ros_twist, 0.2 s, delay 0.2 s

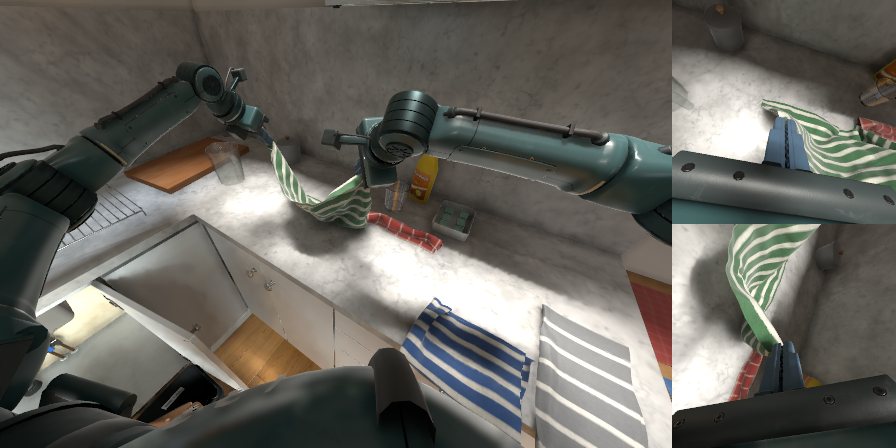R 552 56 1187, 67 32 -67, 61 28 74, 1. L 673 332 1181, 63 -19 -75, -30 -96 -1, 2. Base. Head 12 42. Camera 111 17 1423, 73 15 -67, 21 -98 0

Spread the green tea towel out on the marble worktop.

right_twist: {linear: {x: 0.000, y: 0.000, z: 0.000}, angular: {x: 0.00, y: 0.00, z: 0.00}}
right_gripper: {position: 0.000}
left_twist: {linear: {x: 0.000, y: 0.000, z: 0.000}, angular: {x: 0.00, y: 0.00, z: 0.00}}
left_gripper: {position: 0.000}
cmd_vel: {linear: {x: 0.000, y: 0.000}, angular: {z: 0.00}}
head: {pan: 0.00, tilt: 0.00}
